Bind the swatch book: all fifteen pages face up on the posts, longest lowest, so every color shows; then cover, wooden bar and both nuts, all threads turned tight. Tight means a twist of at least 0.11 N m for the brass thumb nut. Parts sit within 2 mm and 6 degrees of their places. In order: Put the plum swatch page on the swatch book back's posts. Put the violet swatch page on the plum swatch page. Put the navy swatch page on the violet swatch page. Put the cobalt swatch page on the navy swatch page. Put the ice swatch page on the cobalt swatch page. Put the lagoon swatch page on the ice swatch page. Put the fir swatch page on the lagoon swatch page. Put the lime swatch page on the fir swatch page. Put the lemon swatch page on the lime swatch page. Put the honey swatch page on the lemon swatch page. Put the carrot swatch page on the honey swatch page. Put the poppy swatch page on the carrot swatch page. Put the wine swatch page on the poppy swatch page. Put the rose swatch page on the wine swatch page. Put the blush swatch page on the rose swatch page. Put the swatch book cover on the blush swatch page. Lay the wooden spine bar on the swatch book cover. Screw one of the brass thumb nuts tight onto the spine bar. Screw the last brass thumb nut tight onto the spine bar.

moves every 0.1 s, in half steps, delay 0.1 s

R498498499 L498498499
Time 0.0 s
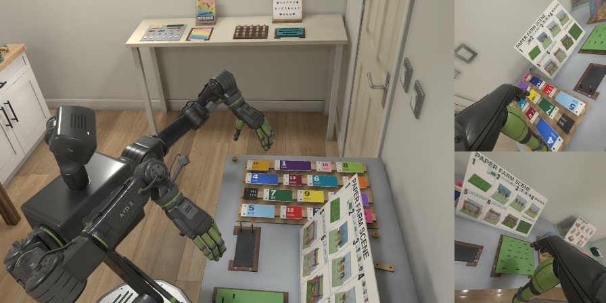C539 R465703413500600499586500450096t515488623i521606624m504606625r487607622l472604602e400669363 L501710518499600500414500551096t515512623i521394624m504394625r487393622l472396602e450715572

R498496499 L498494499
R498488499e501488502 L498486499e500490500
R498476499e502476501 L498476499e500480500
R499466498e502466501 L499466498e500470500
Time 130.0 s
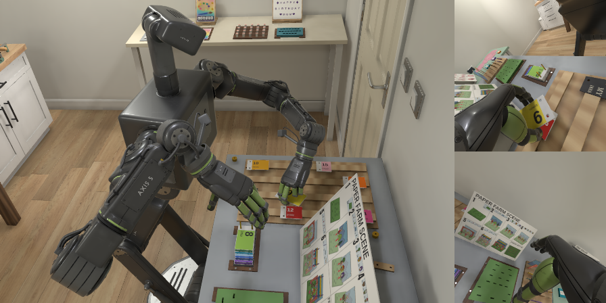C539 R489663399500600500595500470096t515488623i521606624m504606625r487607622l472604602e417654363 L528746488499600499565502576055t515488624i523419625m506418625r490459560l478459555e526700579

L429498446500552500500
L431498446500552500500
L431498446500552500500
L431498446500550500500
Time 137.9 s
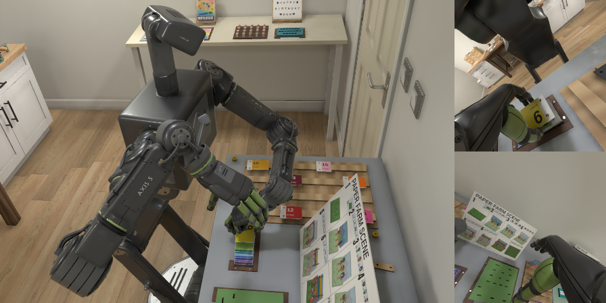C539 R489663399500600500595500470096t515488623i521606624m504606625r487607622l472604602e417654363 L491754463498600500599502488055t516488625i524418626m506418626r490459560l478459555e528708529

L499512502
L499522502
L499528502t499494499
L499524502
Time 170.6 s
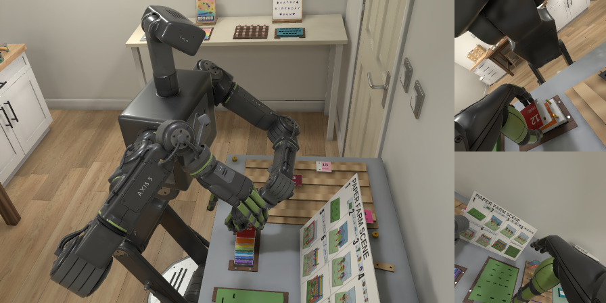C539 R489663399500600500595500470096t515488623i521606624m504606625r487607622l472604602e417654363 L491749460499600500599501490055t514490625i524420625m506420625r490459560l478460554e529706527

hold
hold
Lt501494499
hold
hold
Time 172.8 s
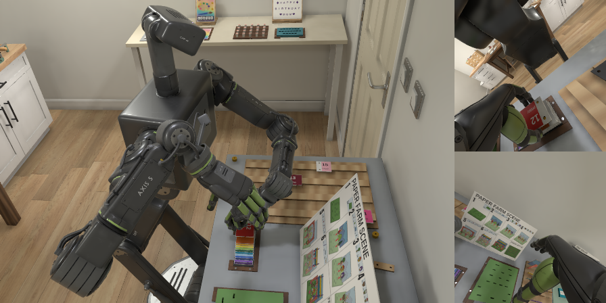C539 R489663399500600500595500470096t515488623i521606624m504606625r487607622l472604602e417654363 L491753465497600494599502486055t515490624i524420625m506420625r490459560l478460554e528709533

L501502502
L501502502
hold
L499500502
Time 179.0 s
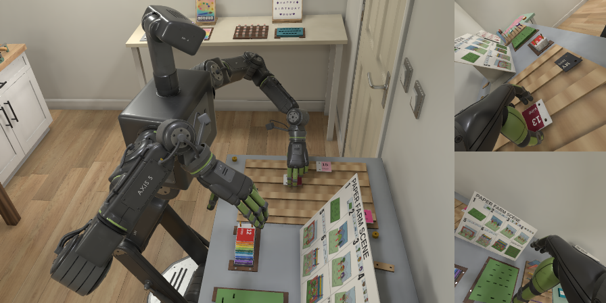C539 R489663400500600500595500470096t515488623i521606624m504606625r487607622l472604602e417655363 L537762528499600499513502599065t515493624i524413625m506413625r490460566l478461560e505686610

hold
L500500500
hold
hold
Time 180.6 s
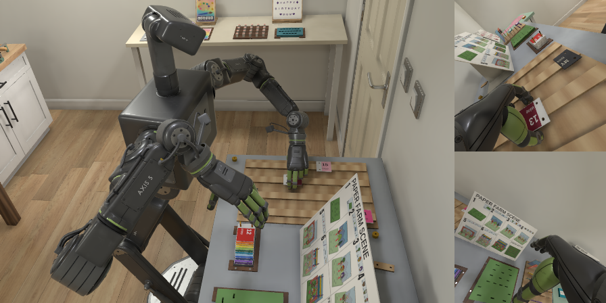C539 R489663400500600500595500470096t515488623i521606624m504606625r487607622l472604602e417655363 L537764528500600498513502599065t515493624i524413625m506413625r490460566l478461560e505687609

Lt500494500i500505500m500505500
hold
Lt500494500i500505500m500505500
Lt500497500i500501500m500501500
Lt500494500i500502500m500502500r500500498l501500498
L500492500r500500497
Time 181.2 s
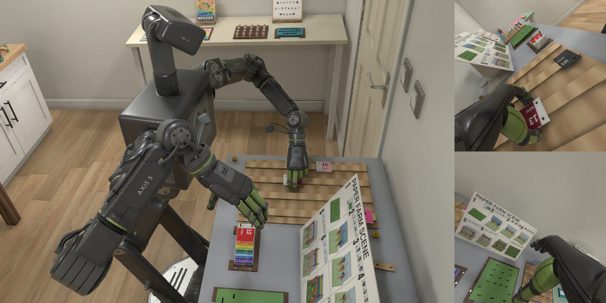C539 R489663400500600500595500470096t515488623i521606624m504606625r487607622l472604602e417655363 L537764528500600499513501599056t515489624i524418625m506418625r490460566l478461560e505687609

L498482501i499503500m500503500l501500497
L494464494499504498500r500500497
L486446483500512500500l500500498
L475436468500522500500i500503500r500499498l500500498
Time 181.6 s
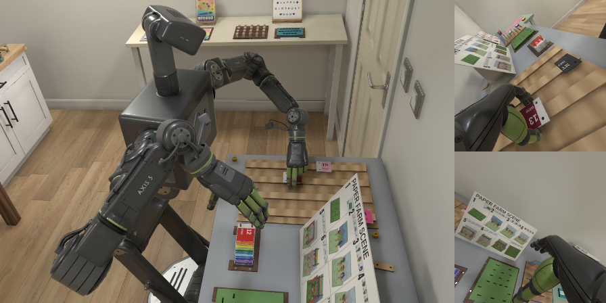C539 R489663400500600500595500470096t515488623i521606624m504606625r487607622l472604602e417655363 L537759527500600498516502599055t515488624i523418625m506418626r490460562l479461557e505686610

L466436452500532500500r500499498l500499498
L455450436500540500500
L449466428500548500500
L446482425501552502500
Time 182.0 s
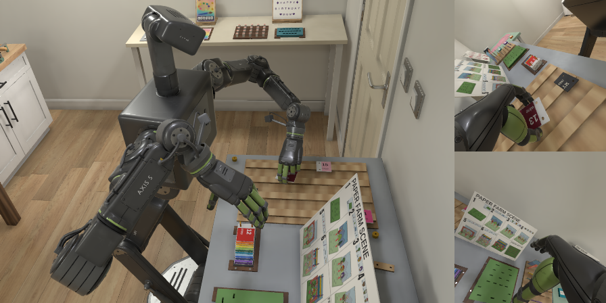C539 R489663400500600500595500470096t515488623i521606624m504606625r487607622l472604602e417655363 L529747515500600498541502591055t515488624i524418625m506418626r490459560l479460555e510688606

L445494423501552502500
L447498422500550500500
L445498423500550500500e552534403
L443498423500552500500e547530394
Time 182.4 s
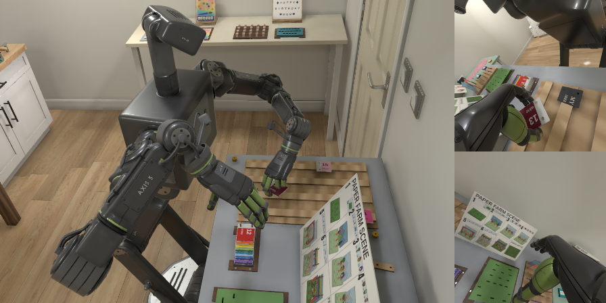C539 R489663399500600500595500470096t515488623i521606624m504606625r487607622l472604602e417655363 L517746498499600499573502569055t515488624i524418625m506418626r490459560l479460554e521698589

L445498423500552500500e540528385
L445500423500552500500
L444500425500552500500
L444500425500550500500
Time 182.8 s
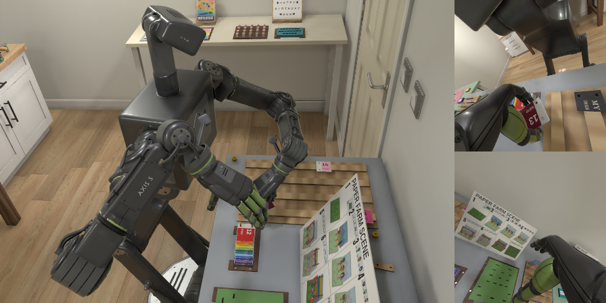C539 R489663399500600500595500470096t515488623i521606624m504606625r487607622l472604602e417655363 L505746481499600500594501535055t515488624i524418625m506418626r490459560l479460554e530704564

L446504425500550500500
L450512432500546500500
L455516441498540501500
L469512459498530501500
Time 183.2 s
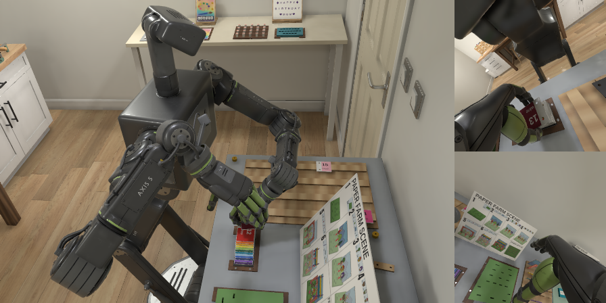C539 R489663399500600500595500470096t515488623i521606624m504606625r487607622l472604602e417654363 L495747467499600501600501503055t515488624i524418625m506418626r490459560l479460554e531706537

L480508477500518500500
L491504490500508500500
hold
hold
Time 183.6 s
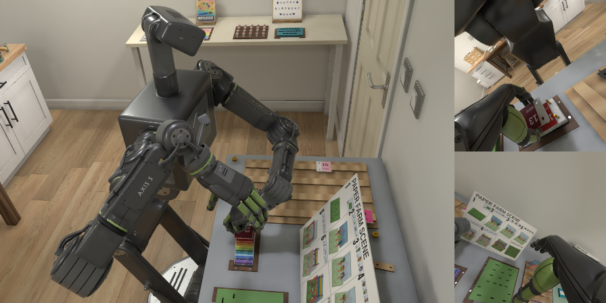C539 R489663399500600500595500470096t515488623i521606624m504606625r487607622l472604602e417654363 L490750460498600501599502487055t515488624i524418625m506418626r490459560l479460554e528706526

L499498502
hold
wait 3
L499500504
hold
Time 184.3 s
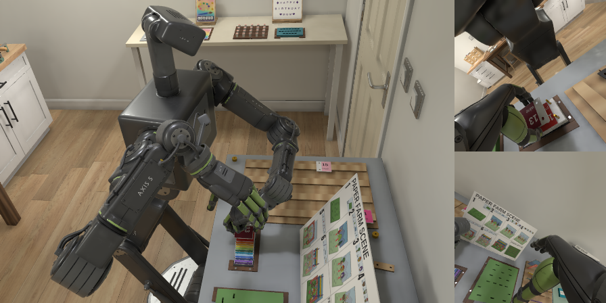C539 R489663399500600500595500470096t515488623i521606624m504606625r487607622l472604602e417654363 L490750460498600501599502487055t515488624i524418625m506418626r490459560l479460554e528706526

hold
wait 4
L501500516498500501500
L505504530496500501500
L505506530496500501500
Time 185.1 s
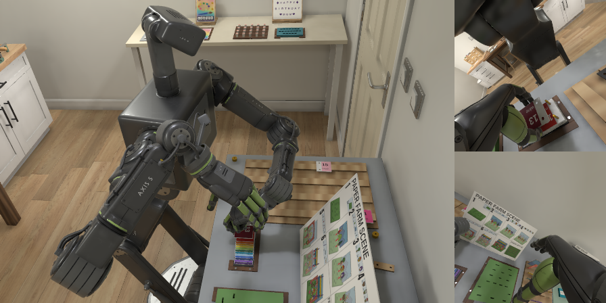C539 R489663399500600500595500470096t515488623i521606624m504606625r487607622l472604602e417654363 L490750461498600500599502487055t515488624i524418625m506418626r490459560l479460554e529707527

L502504520
L501504510
L499506504
L499504502
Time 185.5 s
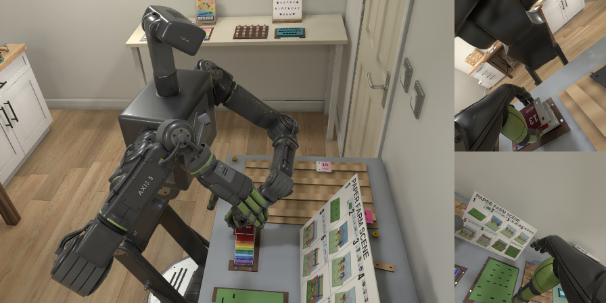C539 R489663399500600500595500470096t515488623i521606624m504606625r487607622l472604602e417654363 L491752466498600498599502487055t515488624i524418625m506418626r490459560l479460554e529708532

L499502502
L501502502
hold
hold
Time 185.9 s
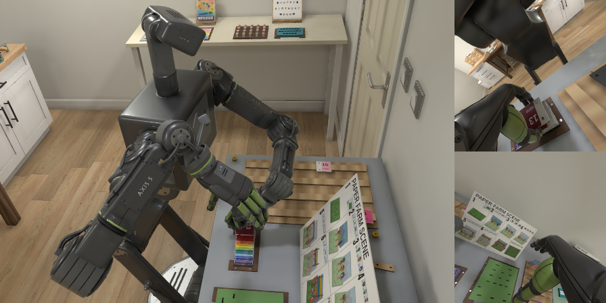C539 R489663399500600500595500470096t515488623i521606624m504606625r487607622l472604602e417654363 L491753466498600499599502487055t515488624i524418625m506418626r490459560l479460554e529708532

L496500501
L497500503
L499500504
L501502504
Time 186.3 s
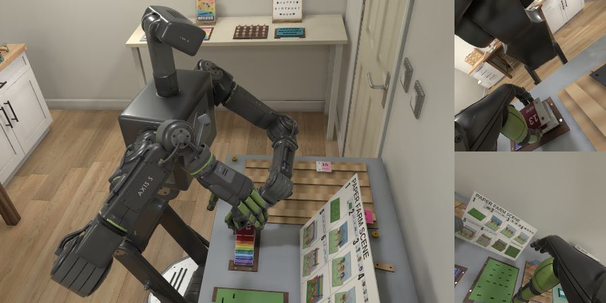C539 R489663399500600500595500470096t515488623i521606624m504606625r487607622l472604602e417654363 L491753466498600499599502487055t515488624i524418625m506418626r490459560l479460554e529708532

L501502502
L498502501
hold
L499498502
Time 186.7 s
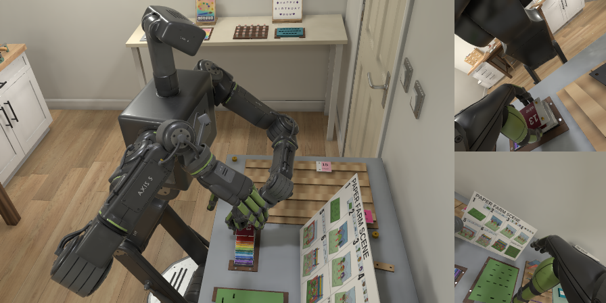C539 R489663399500600500595500470096t515488623i521606624m504606625r487607622l472604602e417654363 L491754466498600499599502487055t515488624i524418625m506418626r490459560l479460554e528709532

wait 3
L499502502
L499508502
L499514502
L499518502
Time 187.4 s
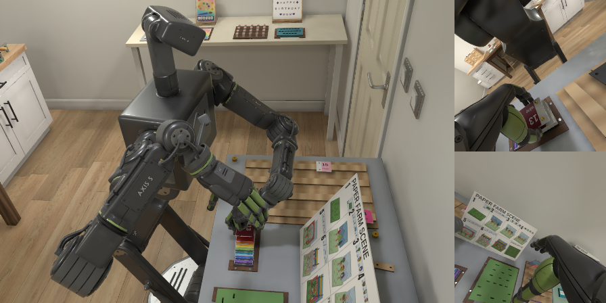C539 R489663399500600500595500470096t515488623i521606624m504606625r487607622l472604602e417654363 L491755466498600499599502487055t515488624i524418625m506418626r490459560l479460554e528709532

L499514502
L499510502
hold
hold
